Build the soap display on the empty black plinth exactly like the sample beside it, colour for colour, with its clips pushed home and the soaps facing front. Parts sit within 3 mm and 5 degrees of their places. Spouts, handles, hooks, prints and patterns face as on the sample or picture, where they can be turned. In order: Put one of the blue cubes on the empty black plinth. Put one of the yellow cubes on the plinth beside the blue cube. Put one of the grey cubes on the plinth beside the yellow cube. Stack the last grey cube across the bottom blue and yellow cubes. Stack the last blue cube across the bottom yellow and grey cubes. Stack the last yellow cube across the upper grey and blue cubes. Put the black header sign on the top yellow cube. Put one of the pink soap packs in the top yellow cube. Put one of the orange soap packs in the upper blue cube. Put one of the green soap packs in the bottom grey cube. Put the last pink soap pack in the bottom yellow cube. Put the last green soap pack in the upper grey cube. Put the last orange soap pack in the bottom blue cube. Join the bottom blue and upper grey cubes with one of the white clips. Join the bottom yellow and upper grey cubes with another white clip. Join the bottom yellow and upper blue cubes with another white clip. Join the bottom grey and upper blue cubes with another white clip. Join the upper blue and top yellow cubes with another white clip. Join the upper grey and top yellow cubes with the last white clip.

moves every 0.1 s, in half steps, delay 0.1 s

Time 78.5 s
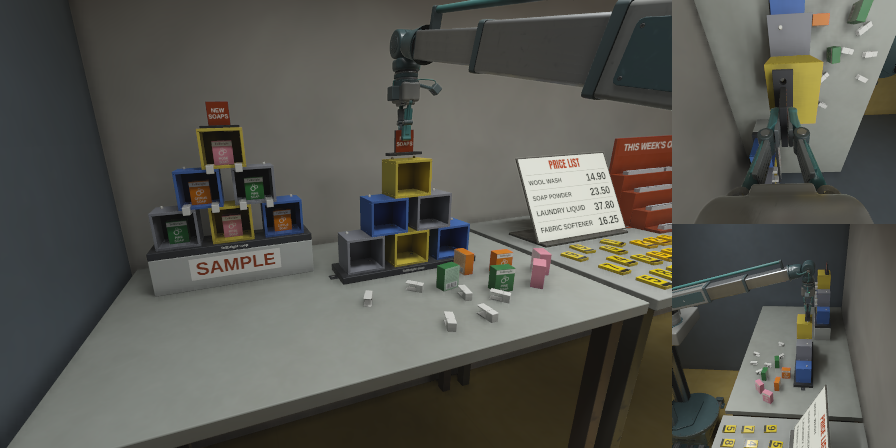C516 R547503481500600500529500404007e553452458

R500512500
R500506500
hold
R500502500501500498500
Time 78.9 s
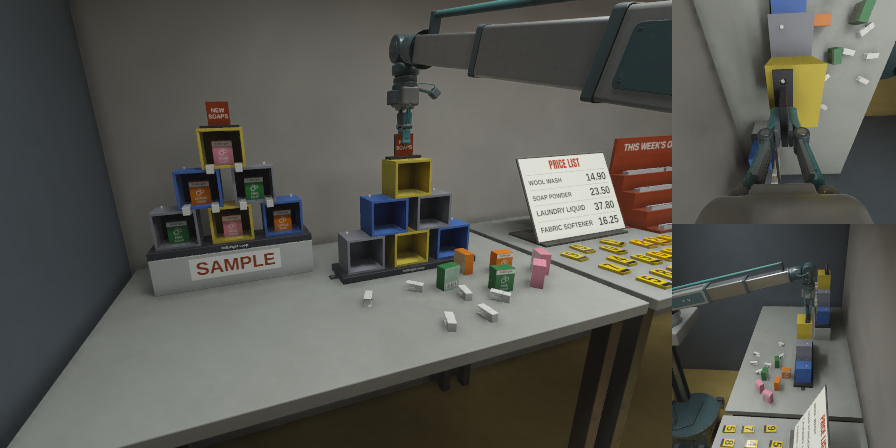C516 R547505481500600500530500405007e553454458

hold
hold
hold
R500504500500500500517
hold
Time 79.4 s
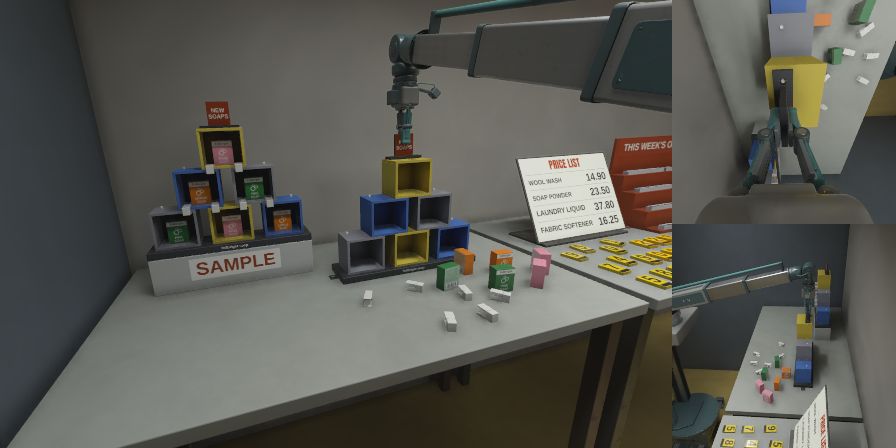C516 R547505481500600500530500405007e553454458

hold
R500502500501500498500
hold
R500498500
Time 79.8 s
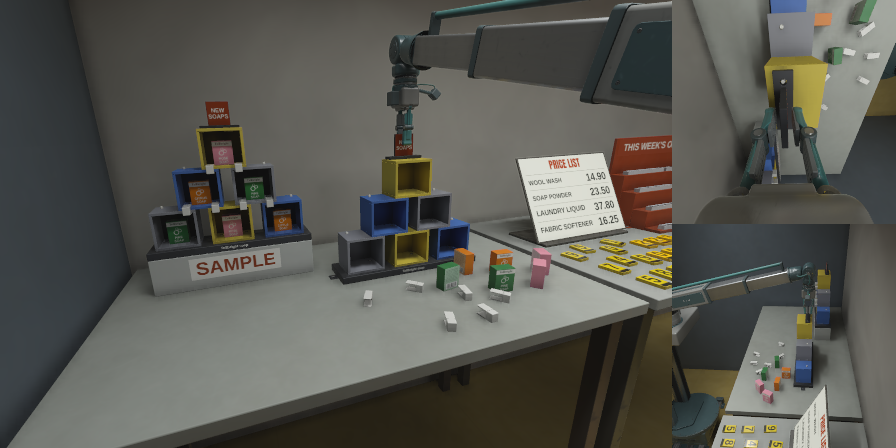C516 R547506481500600500530500405024e553454458

hold
hold
R500474500
R506448502500502500500
R529426509499512502500
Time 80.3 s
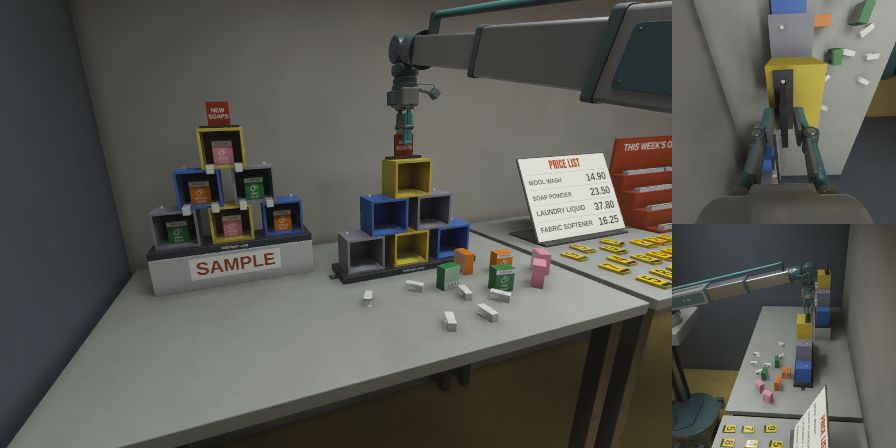C516 R547505481500600500530500405024e553454458

R561424515499522504500
R596448513498528510500
R616480504496530516500
R618520488495522524500
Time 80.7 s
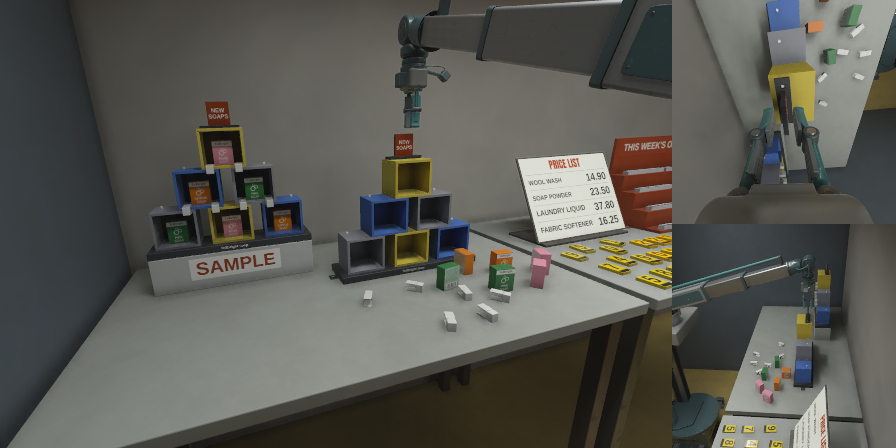C516 R555493483498600499521500402024e561443460

R610550471494514532540
R596576456495504536540
R583590446496496539540
R570598441496492539540
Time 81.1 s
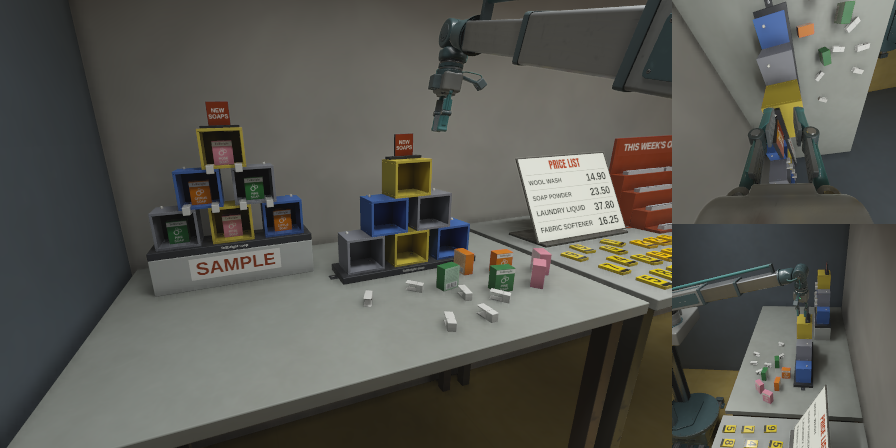C516 R573499479482598497511499401026e586450457

R562602438496488539531
R559604437494490538500
R559606437494492538500
R560604437495498536500
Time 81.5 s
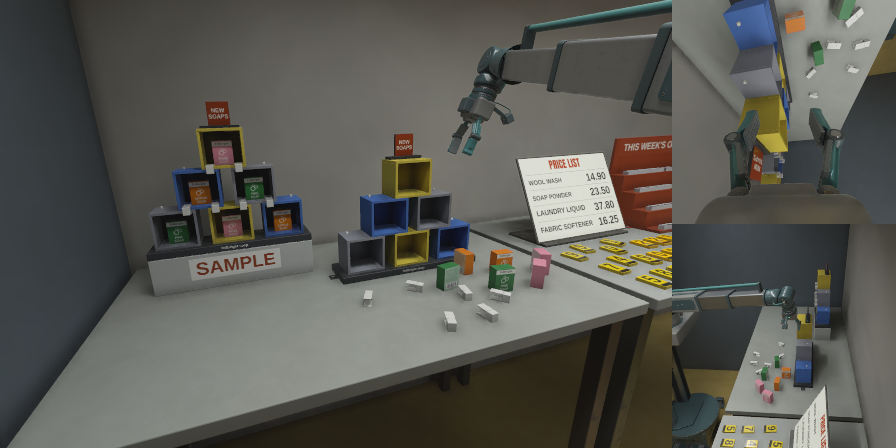C516 R584516469460592493516500401064e606468448

R562602438493502534500
R567600438494510532500
R570598441495516530500
R573598443497522529500
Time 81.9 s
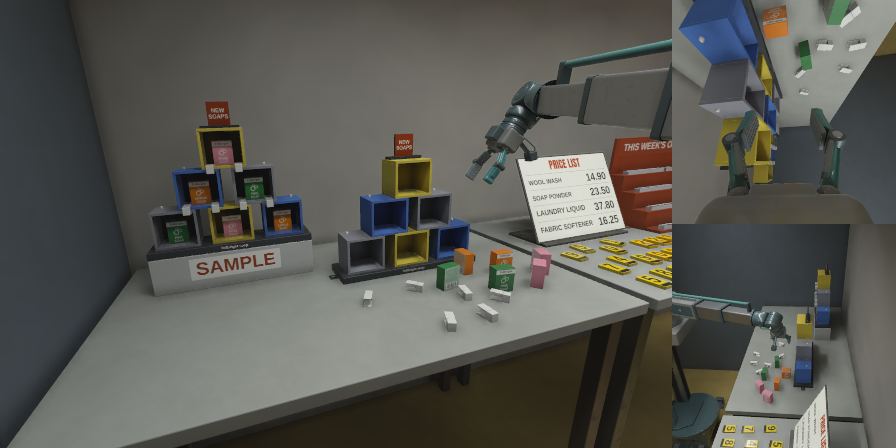C516 R594533459443581491516500401066e624488439

R577596444499528525500
R578594447500534523500
R578590448500540522500
R576584452502542518500
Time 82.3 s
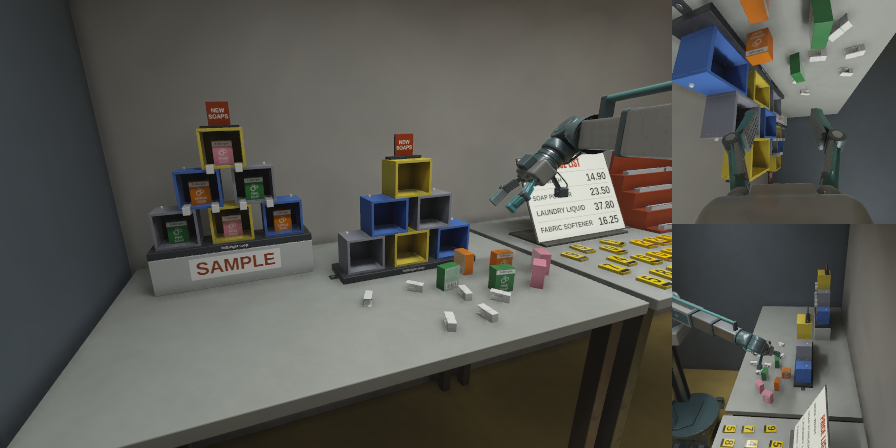C516 R607549449429571500501500400066e641508425

R575576456502544516500
R573570460501544513500
R572566463502546511500
R571564465503546510500
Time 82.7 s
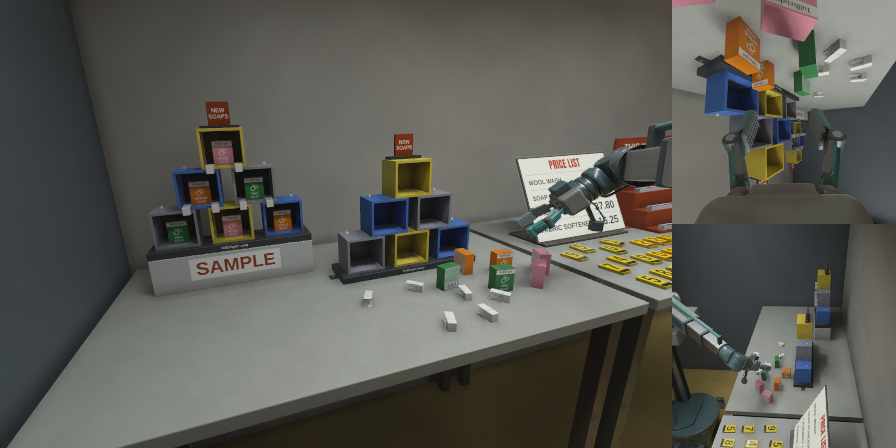C516 R619563441425563519476500403066e653523408

R567562466503546508500
R554562471504538506500
R539560481503528503500
R523542490
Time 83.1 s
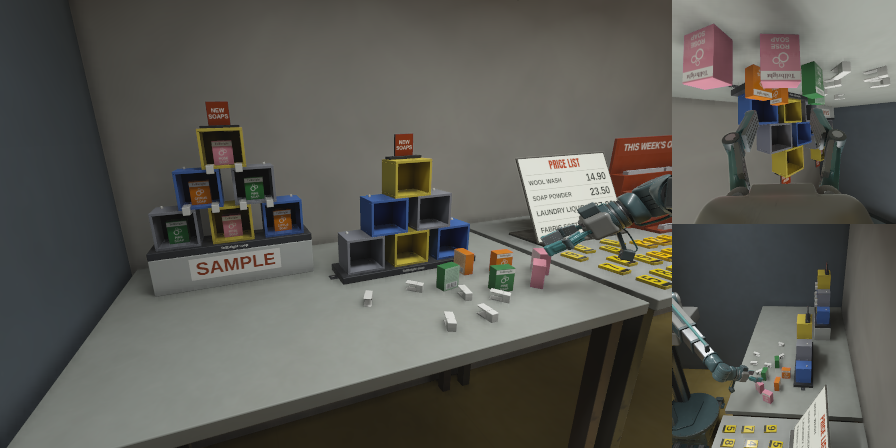C516 R630573436429558539452500412066e660534392

R510524495
R503508499500502500500
hold
R500500500
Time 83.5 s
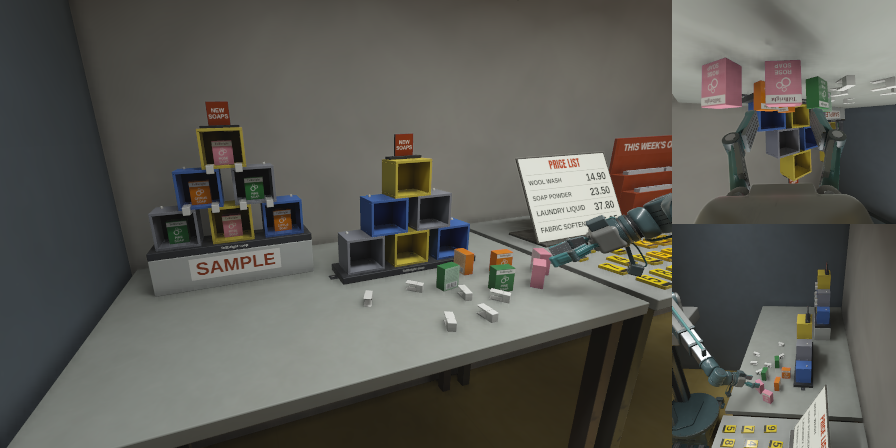C516 R633578434431557544447500415066e661539388

hold
R497510501
R490532505
R484550509
R483558511
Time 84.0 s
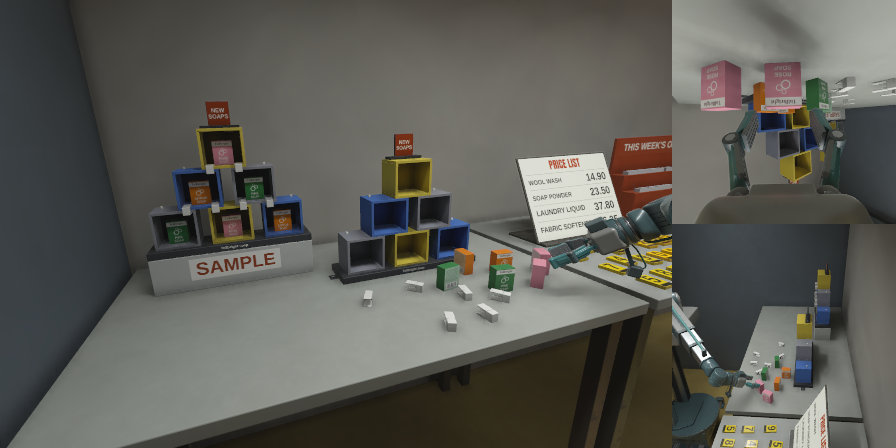C516 R633580435431557544447500415066e661540388

R486548509
R492530505
hold
hold
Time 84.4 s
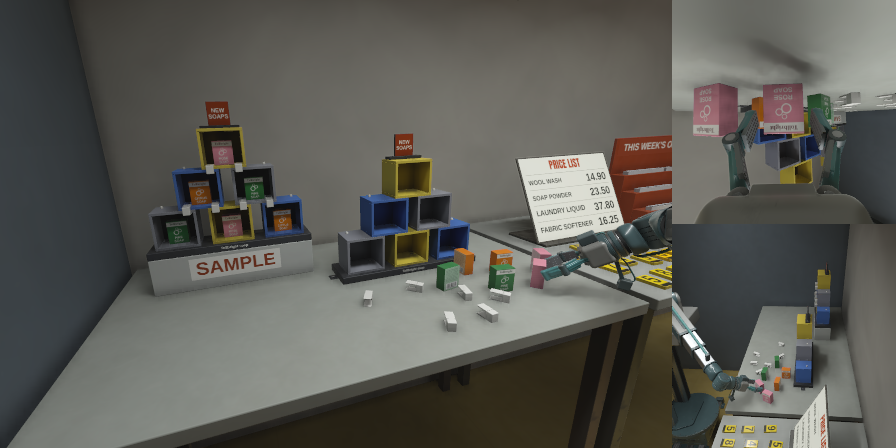C516 R630588436431557544447500415066e659547390

R500502500500500500480
hold
R500500500
hold
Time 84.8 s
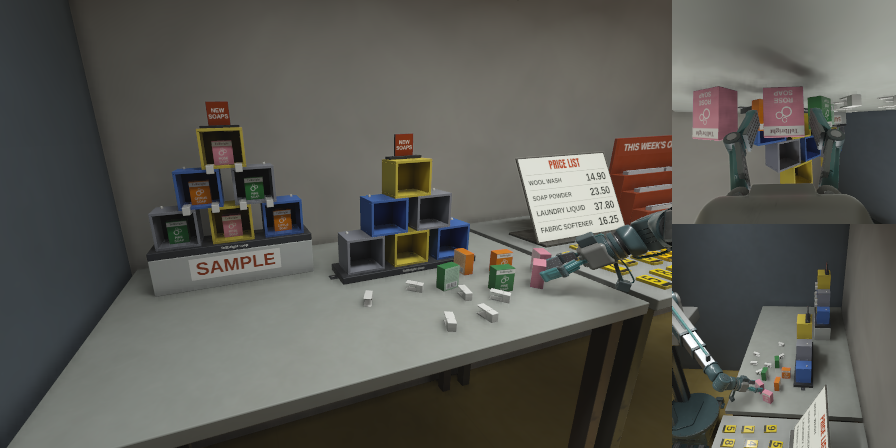C516 R630589436431557544447500415060e659548390

hold
hold
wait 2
R496474500
R489448502500502500500
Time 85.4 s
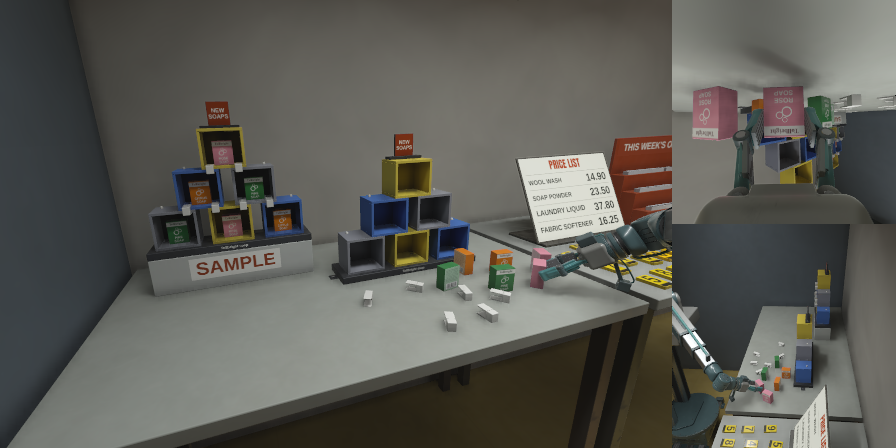C516 R630589436431557544447500415050e659548390

R464424505500508500500
R436412510500514500500
R413412516500520500500
R398414519500524500500
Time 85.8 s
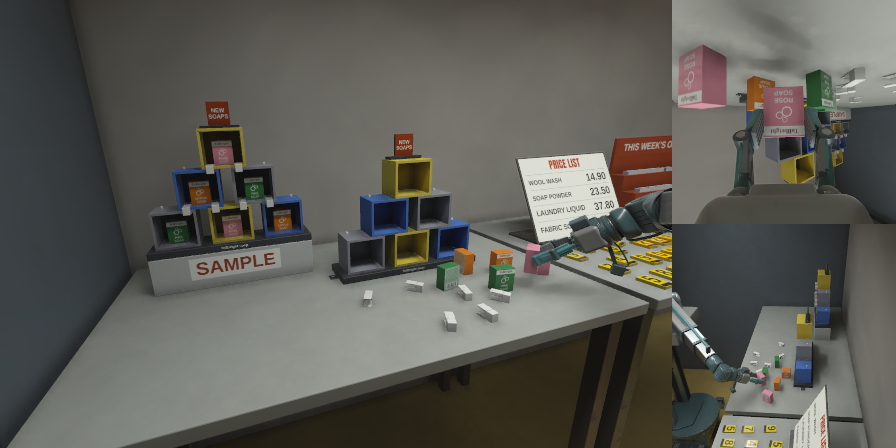C516 R624577438433558547443500418050e654539389

R394418519501528503500
R391420520501530503500
R391422520502530501500
R391424522502530501500
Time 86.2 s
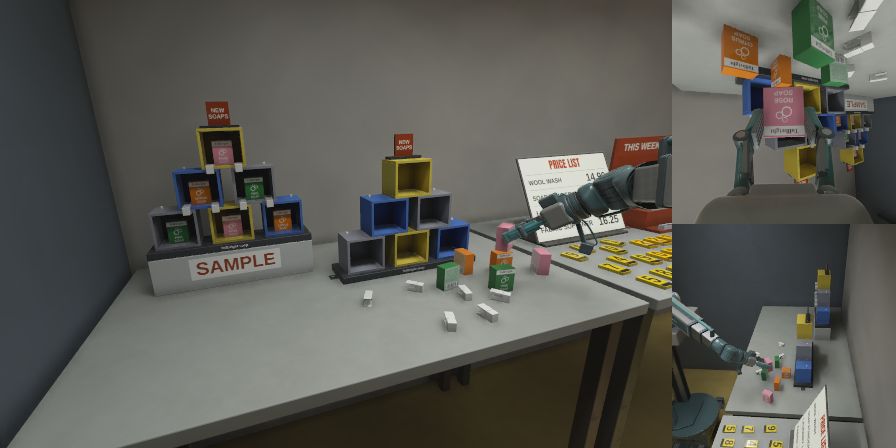C516 R606563441441558557430500428050e635526386

R391424522502530501500
R391426522501532503500
R389426522501532503500
R388426523502532501500
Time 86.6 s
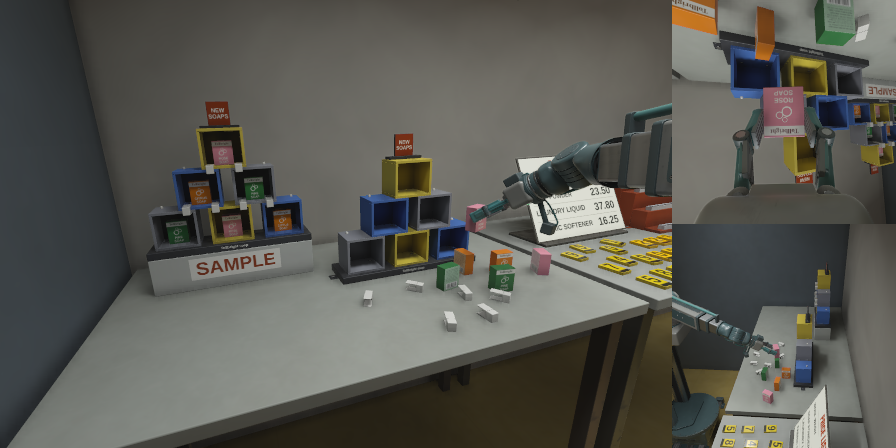C516 R588551445453558566419500442050e615516383

R388426523502532501500
R388426523502532501500
R388426523501532503500
R394430526501530503500
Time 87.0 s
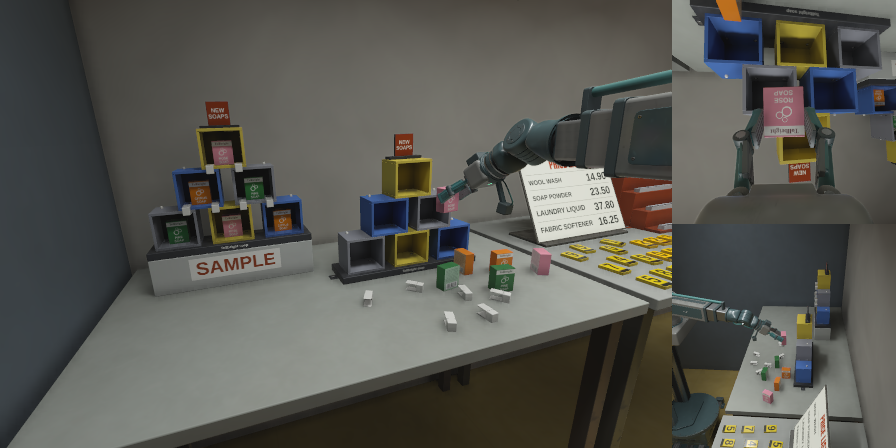C516 R569539449466558574409501458050e594506382

R412446535501524503500
R435466541502516501500
R464484533
R484494520
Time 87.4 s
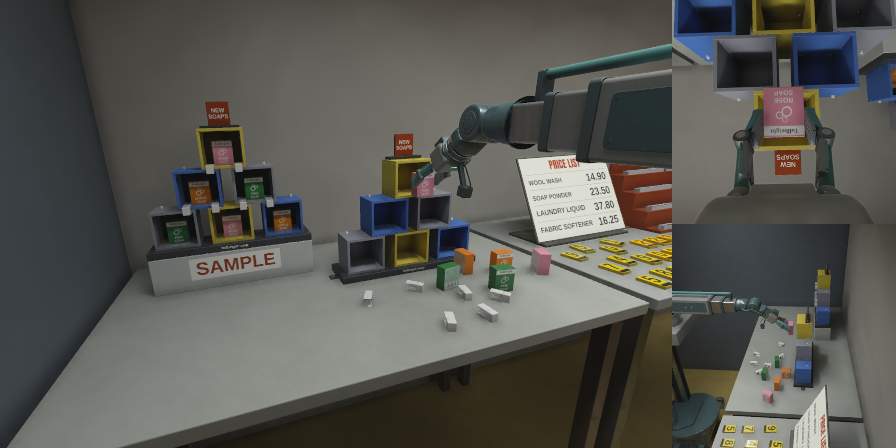C516 R555531455476557578405500470050e576498385

hold
hold
R500500500
hold
R496500509
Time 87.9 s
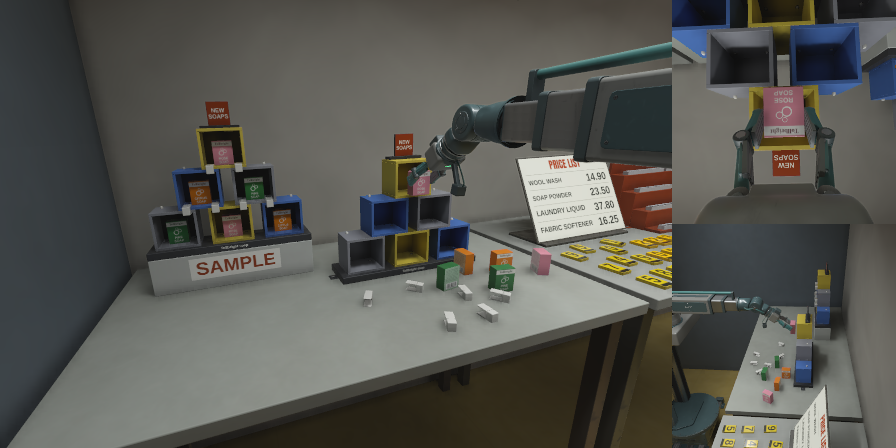C516 R554530457476557578404500470050e574498388

R490500531
R484500554
R479500571
R479500571
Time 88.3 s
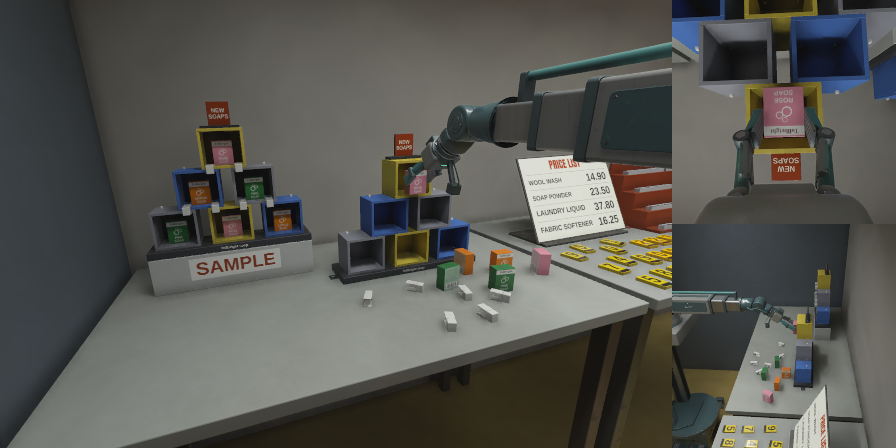C516 R552530462476557578404500470050e573498392

R482502557
R488504538
R492508521
hold
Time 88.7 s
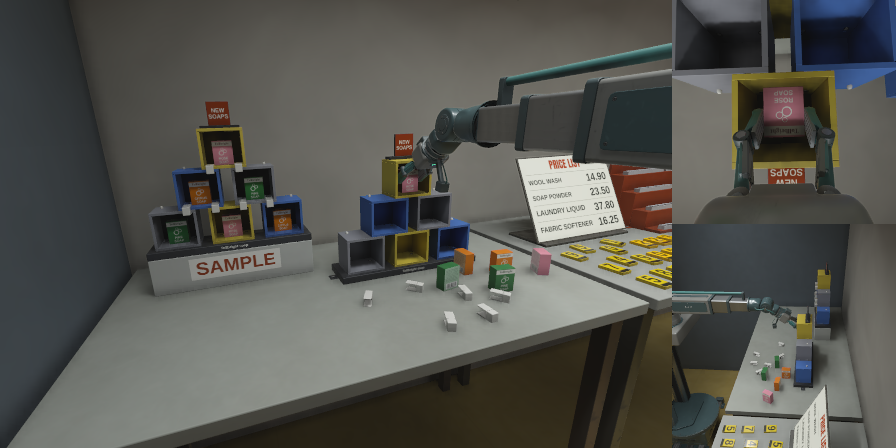C516 R550531471476557578404500470050e570498402

hold
R500502500
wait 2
R500502500498502499510
R500502500498502499505
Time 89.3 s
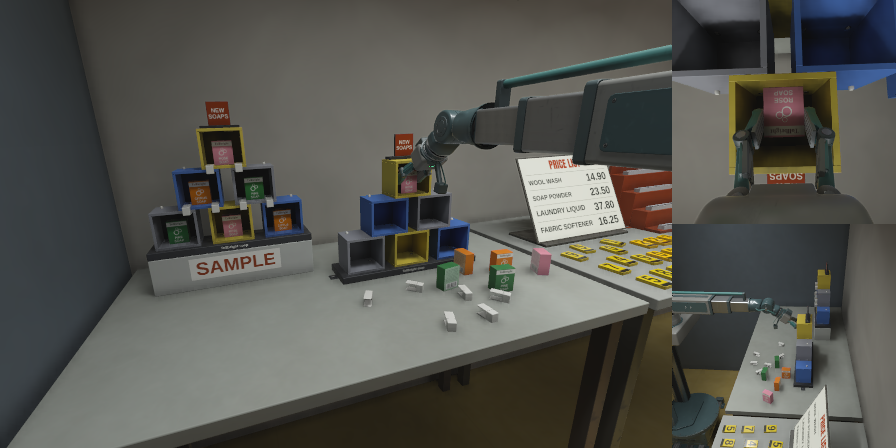C516 R549531472476557579404500470050e569499403

hold
R500500500500500500500
hold
hold
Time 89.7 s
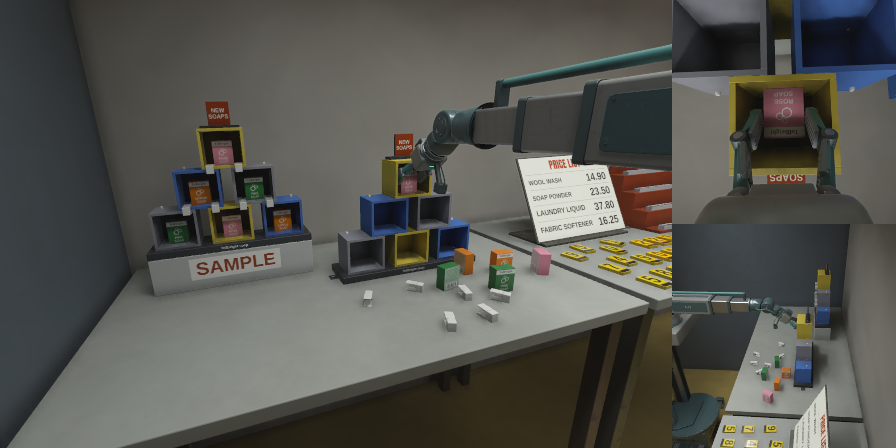C516 R549532472477558578404501471055e569499403

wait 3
R509498476
R517498449500498500500
R521506422500488500500
R521522416500474500500
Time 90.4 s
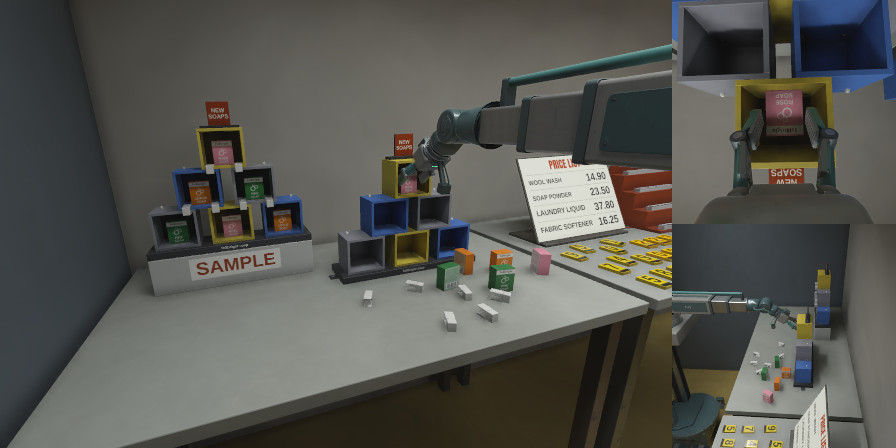C516 R551531467476558578405501470055e570499400

R524546432500456500500
R527566457500444500500
R540582475500432500500
R553592484500426500500
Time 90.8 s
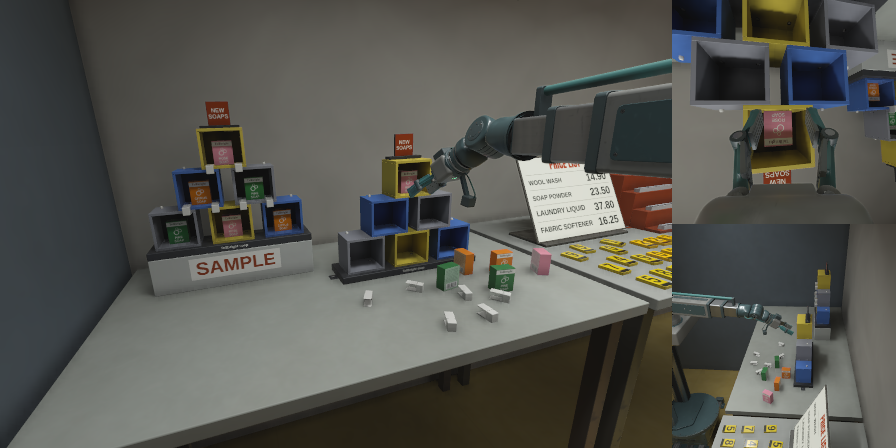C516 R555539456458558570414500448055e581504392

R568596490501422503500
R579594494501420503511
R585588503501418503500
R588582510500418500500
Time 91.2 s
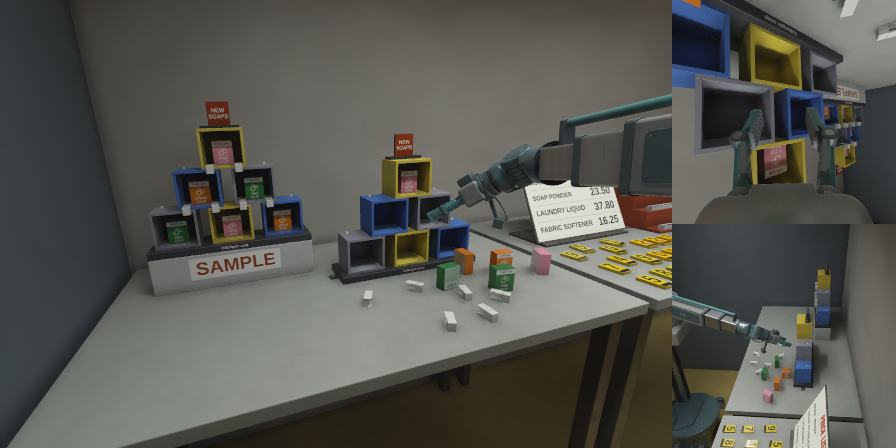C516 R566555455432558545444500417055e602517402

R591574520500418500500
R592568529500420500500
R591560535500420500500
R591554541498420499500
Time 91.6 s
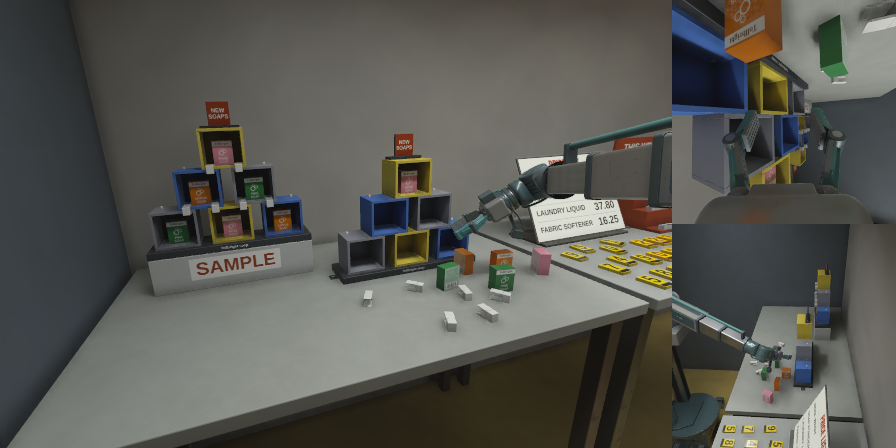C516 R581567458418557511487500401066e622529424

R577554538499432497500
R560554534499448497500
R535542520499468497500
R515524510
